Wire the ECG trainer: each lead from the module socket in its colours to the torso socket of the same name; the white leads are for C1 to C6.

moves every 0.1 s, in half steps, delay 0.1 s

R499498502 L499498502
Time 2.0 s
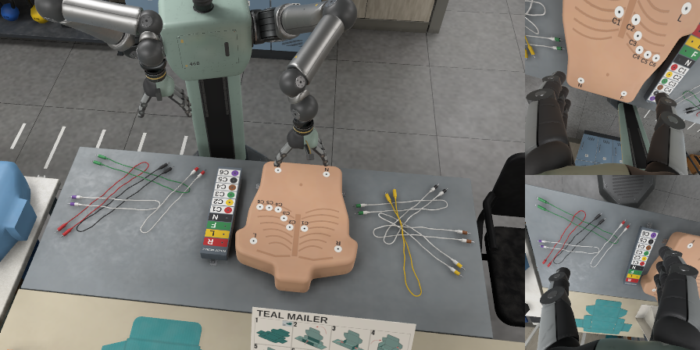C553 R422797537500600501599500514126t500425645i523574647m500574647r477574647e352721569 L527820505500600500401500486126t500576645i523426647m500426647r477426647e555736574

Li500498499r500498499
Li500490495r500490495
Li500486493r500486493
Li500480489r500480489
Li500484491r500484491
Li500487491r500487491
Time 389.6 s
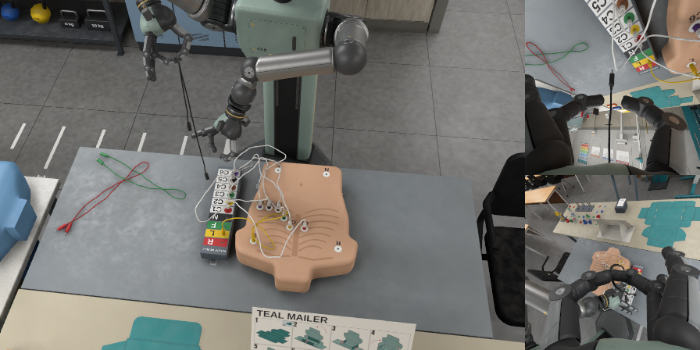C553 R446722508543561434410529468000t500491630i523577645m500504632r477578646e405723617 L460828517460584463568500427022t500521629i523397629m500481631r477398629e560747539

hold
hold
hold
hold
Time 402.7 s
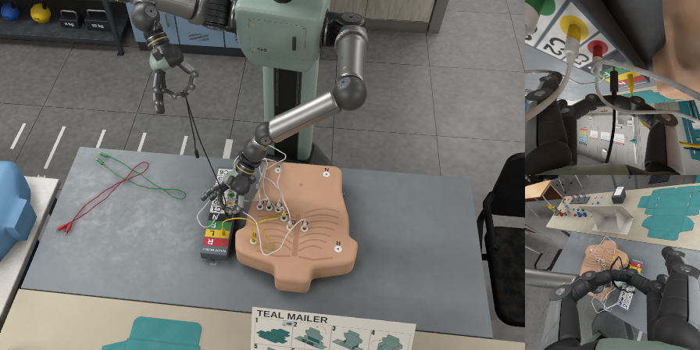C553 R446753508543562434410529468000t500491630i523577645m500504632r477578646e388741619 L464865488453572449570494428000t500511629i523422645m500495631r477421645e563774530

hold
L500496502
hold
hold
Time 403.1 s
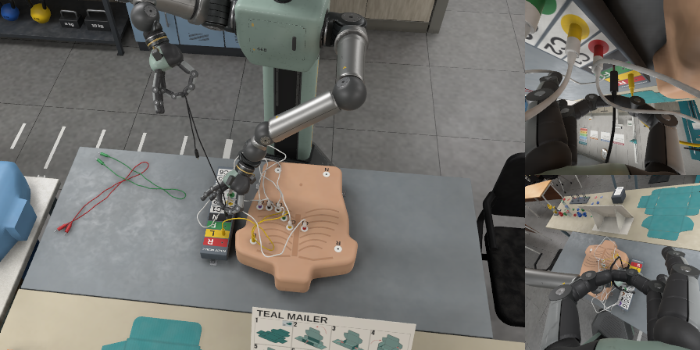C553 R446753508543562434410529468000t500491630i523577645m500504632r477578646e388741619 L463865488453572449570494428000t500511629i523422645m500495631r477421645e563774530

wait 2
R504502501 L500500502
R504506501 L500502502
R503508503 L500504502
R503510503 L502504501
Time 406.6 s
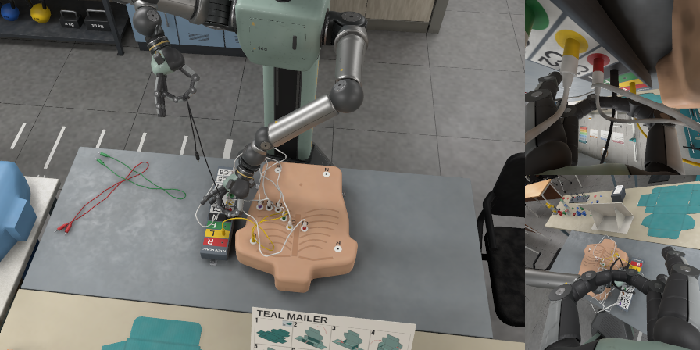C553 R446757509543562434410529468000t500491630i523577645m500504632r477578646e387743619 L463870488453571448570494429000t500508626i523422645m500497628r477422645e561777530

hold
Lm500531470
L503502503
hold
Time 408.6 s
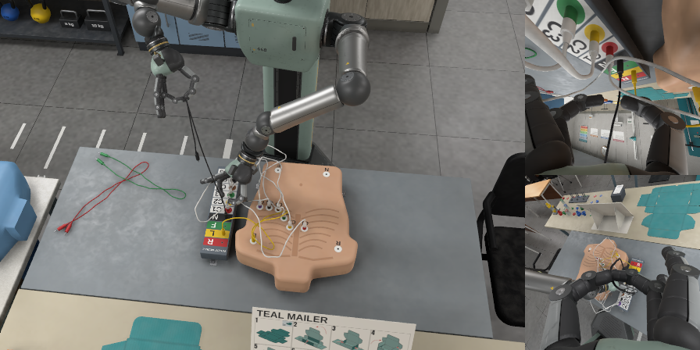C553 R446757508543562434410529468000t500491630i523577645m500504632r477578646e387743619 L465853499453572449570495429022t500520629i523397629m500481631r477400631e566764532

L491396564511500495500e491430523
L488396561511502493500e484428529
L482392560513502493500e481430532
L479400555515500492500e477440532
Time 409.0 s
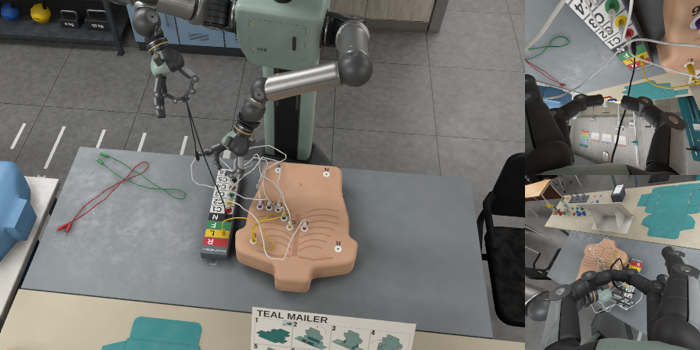C553 R446757508543562434410529468000t500491630i523577645m500504632r477578646e387743619 L463834511456577454569497428022t500521629i523398629m500481631r477400631e564749538

L475406548513500493500
L475422533511500493500
L473438517509500496500
L475456508i500492493
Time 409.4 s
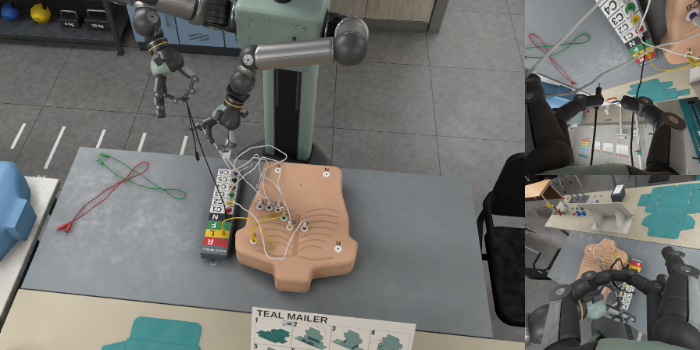C553 R446757508543562434410529468000t500491630i523577645m500504632r477578646e387743619 L458817519461583460569498427022t500521629i523407637m500481631r477400631e558740544

L483470506505500503500i500486488
Li500480483
Li500477481
Li500474478
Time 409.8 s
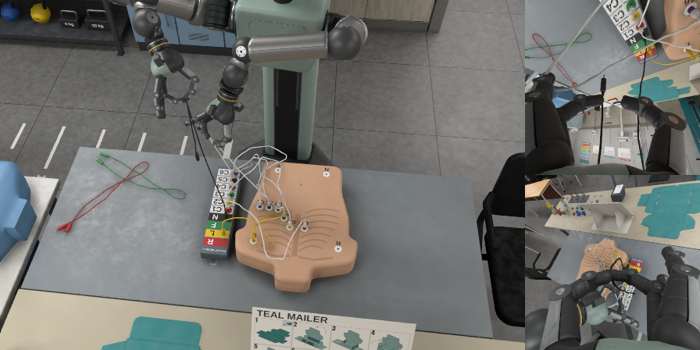C553 R446757508543562434410529468000t500491630i523577645m500504632r477578646e387743619 L456814519463584461568496427022t500521629i523413640m500481631r477400631e556739545

Li500473476
Li500474475
Li500494494
Li500506506
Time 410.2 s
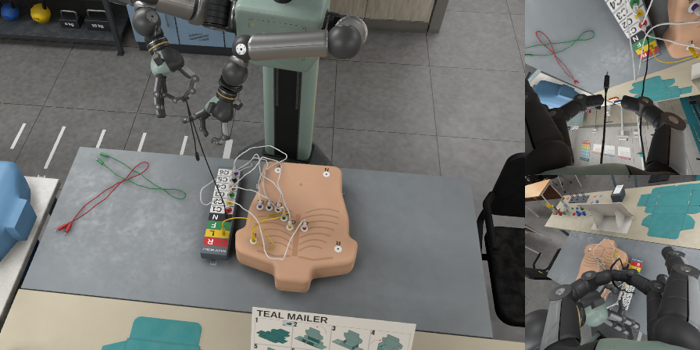C553 R446757508543562434410529468000t500491630i523577645m500504632r477578646e387743620 L455812520461584462568498427022t500521629i523388620m500481631r477399631e556738545

Li500508508
L504500499i500507507
hold
hold
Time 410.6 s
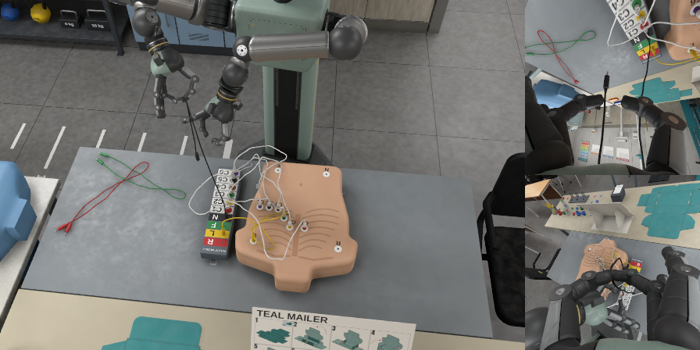C553 R446757508543562434410529468000t500491630i523577645m500504632r477578646e387743619 L455812520460584463568500427022t500521629i523396628m500481631r477399631e557739545

hold
hold
hold
hold
L490512500
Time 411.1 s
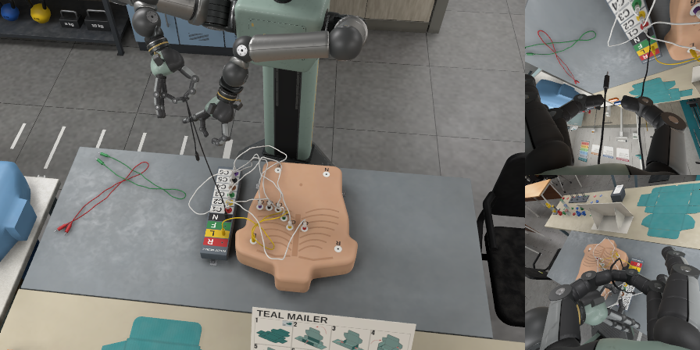C553 R446757508543562434410529468000t500491630i523577645m500504632r477578646e387743619 L455812520460584463568500427022t500521629i523397629m500481631r477399631e557739545

L477526499
L469530491
L466528486
L467522482
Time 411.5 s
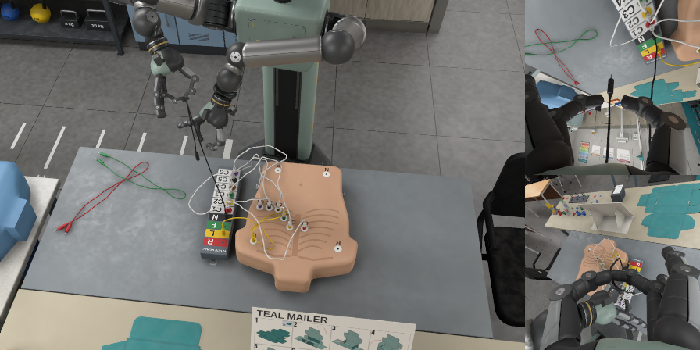C553 R446757508543562434410529468000t500491630i523577645m500504632r477578646e387743619 L447819517461584463568500427022t500521629i523397629m500481631r477399631e550743544

L474514480
L482508484
L490502492t500498500m500502500r500498498
L498500499t500495500m500505500
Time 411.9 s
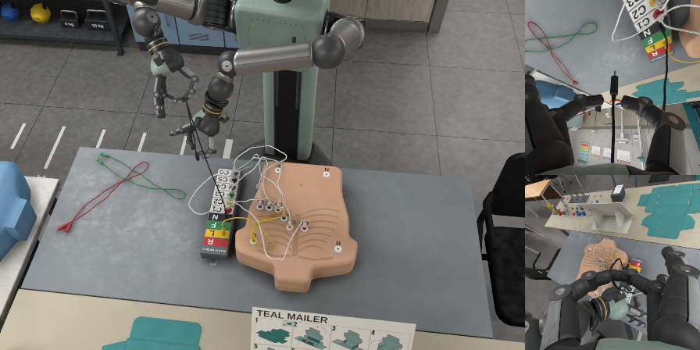C553 R446757508543562434410529468000t500491630i523577645m500504632r477578646e387743619 L443821514461584463568500427022t500521629i523397629m500481631r477399631e545746544

hold
Lt500496500m500505500
Lt500497500m500505500
Lt500497500m500505500
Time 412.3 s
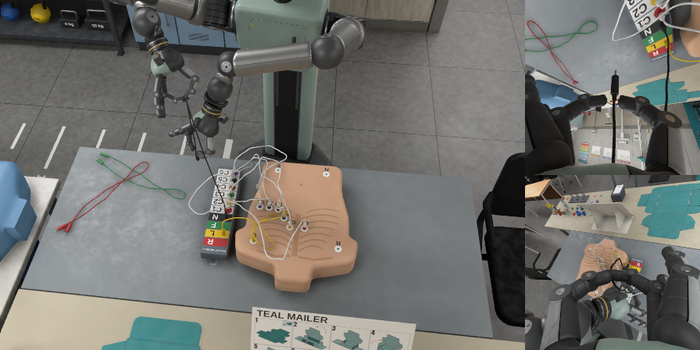C553 R446757508543562434410529468000t500491630i523577645m500504632r477578646e387743619 L443821514460584463568500427012t500516629i523397629m500486631r477400632e545746544

Lt500497500m500505500
Lt500496500m500505500
Lt500496500m500505500
Lt500496500m500505500
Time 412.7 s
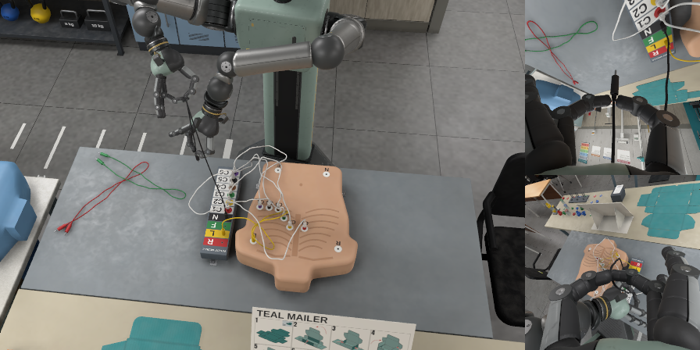C553 R446757508543562434410529468000t500491630i523577645m500504632r477578646e387743619 L443821514460584463568500427003t500513630i523397629m500492631r477400632e545746544

Lt500500499m500501499
Lt500495497i500503502m500508495r500499499
Lt500490493i500506505m500516489r500502501
Lt500487491i500506505m500520485r500505504
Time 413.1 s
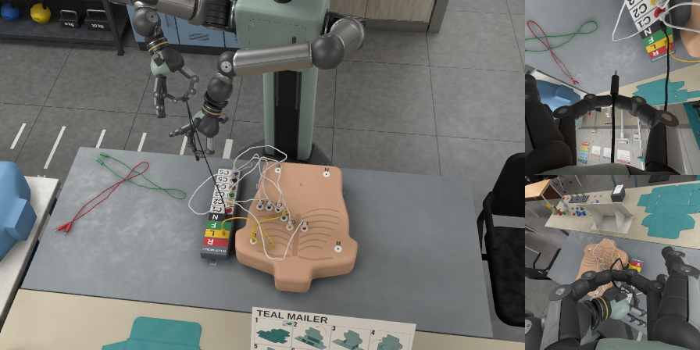C553 R446757508543562434410529468000t500491630i523577645m500504632r477578646e387743619 L443821514460584463568500427001t500512629i523400631m500493631r477402633e545746544

Li500506505m500520486r500506505
Li500506505r500505503
Li500507505r500503502
Li500507504r500502502
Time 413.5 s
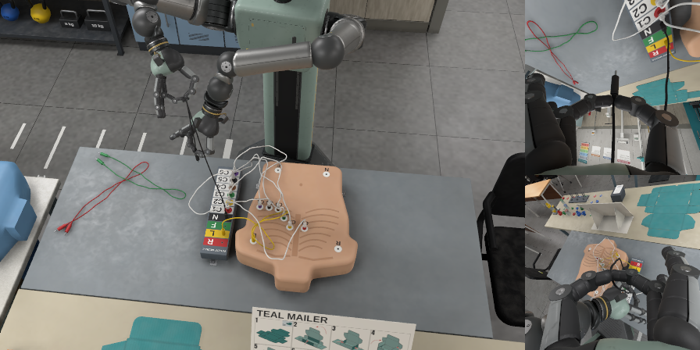C553 R446757508543562434410529468000t500491630i523577645m500504632r477578646e387743619 L443821514460584463568500427001t500512629i523407637m500493631r477410639e545746544

Li500507504r500505503
Lt500487491i500507504r500504503
Li500507504r500501501
hold
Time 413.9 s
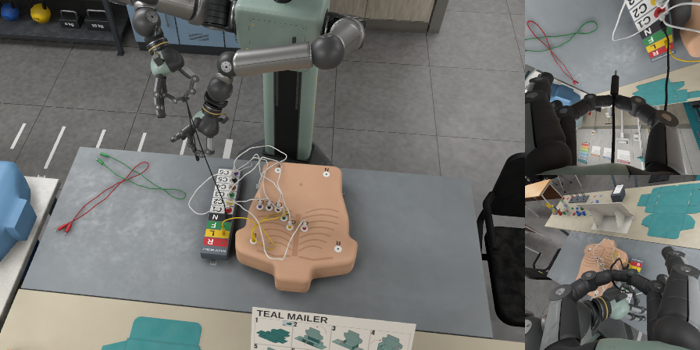C553 R446757508543562434410529468000t500491630i523577645m500504632r477578646e387743619 L443821514460584463568500427001t500512629i523416642m500493631r477414642e545746544

Li500506503
L504498501i500505503
hold
hold
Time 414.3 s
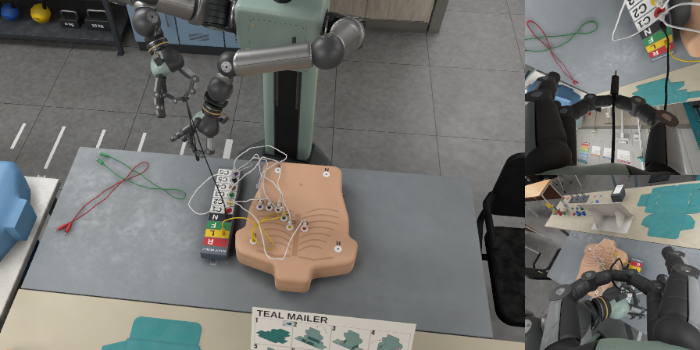C553 R446757508543562434410529468000t500491630i523577645m500504632r477578646e387743619 L444821514460584463568500427001t500512629i523421645m500493631r477413641e545746544

hold
R509500504508506498500 L526498506e522494497
R517502504515512494500 L551498508500502502500e549490490
R532504502519516493500 L576498508500508502500
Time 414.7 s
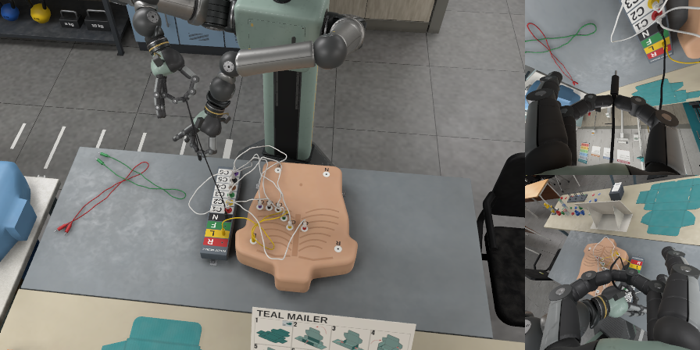C553 R447758508542564436409533474000t500491630i523577645m500504632r477578646e389741618 L448821515460584463568500427001t500512629i523422645m500493631r477413641e551745543

R538508503523518492500 L593500510500512500500
R545516505528522489500 L610500512502518500500
R551522506532524488500 L619502514502526501500e638510490
R557530506532526488500i500501500m500487491 L623504515500534502500e651518502
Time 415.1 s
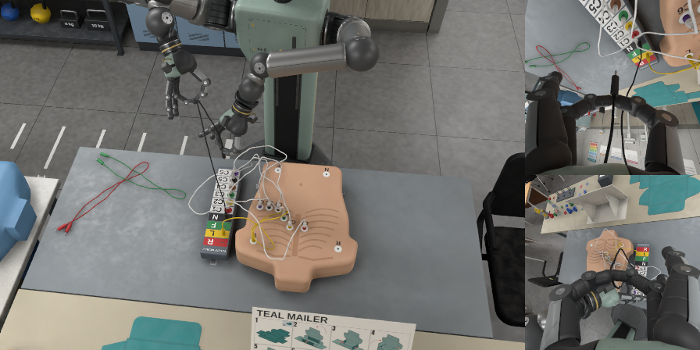C553 R456762509537574444410543497000t500491630i523577645m500504632r477578646e395736611 L471822517454584469557501418001t500512629i523422645m500493631r477413641e577745540

R564536507532526488500m500488492 L627506514500538502500e652530514
R568540508534526487500m500487491 L629508513502542501500
R570542507534526487500t500509494m500485489 L627510512502544501500
R572548507534526487500t500510493m500483488 L625514512500546502500
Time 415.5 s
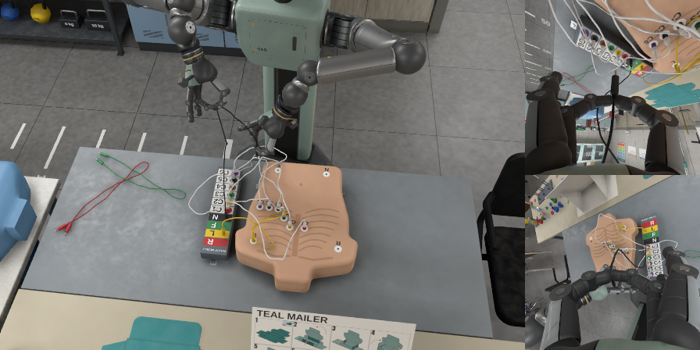C553 R470771510535583457417548526000t500491630i523578645m500504632r477578646e405734601 L498824520446583485529502404001t500512629i523422645m500493631r477413641e610753545

R574552508536526487500t500511492m500482486e550496453 L623520513500548500500e608544553
R577558510538528486500t500512491m500480484e552498454 L623524513502550500500e590540554
R579562509537530485500t500513491m500478483e549512447 L618528512502548501500e572538548
R581572509539532484500 L616538510500544502500e556536544
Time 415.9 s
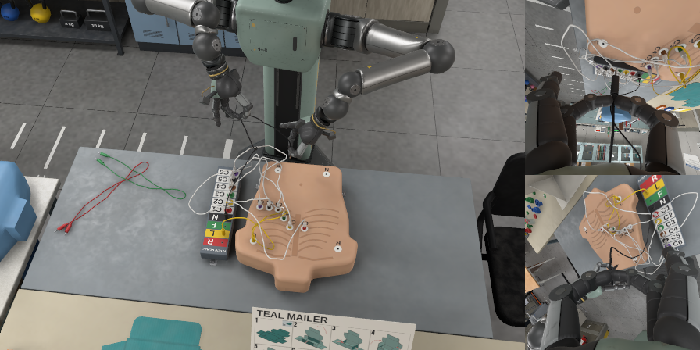C553 R488784512537589474430545556000t500491630i523578645m500504632r477578646e415734590 L525829523443582506493502400001t500512629i523422645m500493631r477413641e632763558

R582576508543534483500 L610548510500540500500
R578574507543534483500t500514490 L595556509502528500500
R570570507543534483500 L579564509501516498500
R556560509539530484500 L556566509500508498500
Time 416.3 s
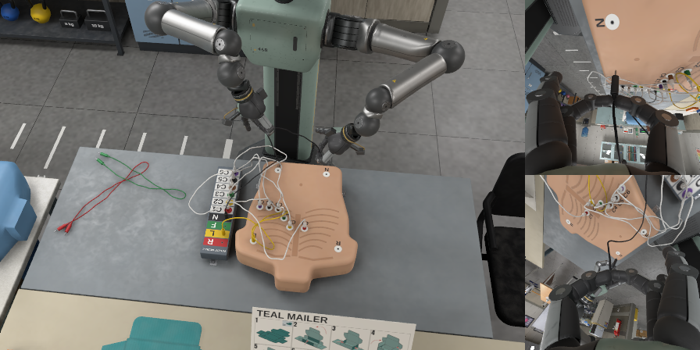C553 R506801514543590495453527584000t500491630i523578645m500503633r477578646e425745576 L547842525445581519472503404001t500512629i523422645m500493631r477413641e641771565

R541548506532526486500 L532560506
R526534506524520488500 L516550504
R514522505517514492500m500478482 L505536503
R505512505t500511493i500499500m500483487 L500518502500500498500
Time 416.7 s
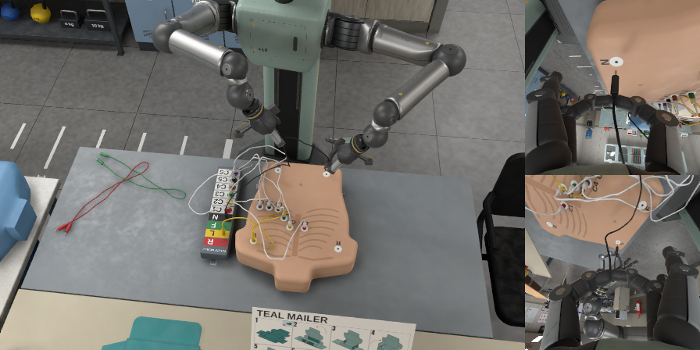C553 R513809515551586505469513594000t500491630i523578645m500503633r477578646e428753570 L552853526445581519470503405001t500512629i523422645m500493631r477413641e642775566

R501502504t500507495m500488491 L499504502
hold
R499498504500500500500
hold
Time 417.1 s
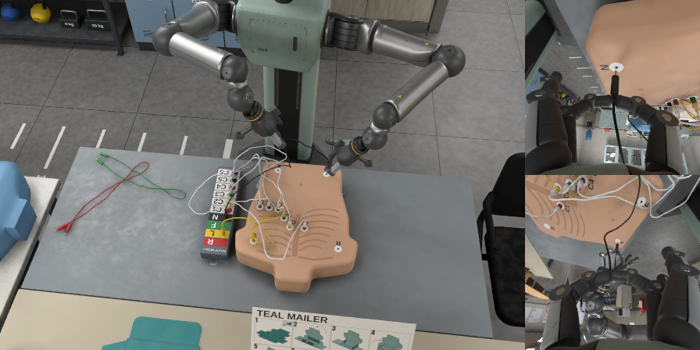C553 R513809515551586505470512595000t500490630i523577645m500504633r477578646e428754570 L552854526446582519470503405001t500512629i523422645m500493631r477413641e642776566

R497498503
R494498501
R492498502 L494496501
R493498504
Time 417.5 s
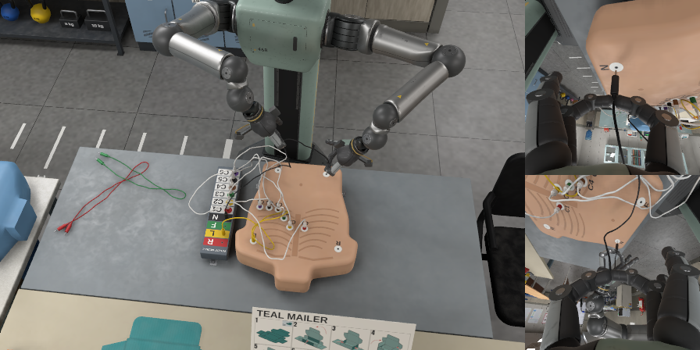C553 R512810515551586505470512595000t500490630i523577645m500504633r477578646e428754570 L551854525446582519470503405001t500512629i523422645m500493631r477413641e642775566

hold
hold
hold
hold
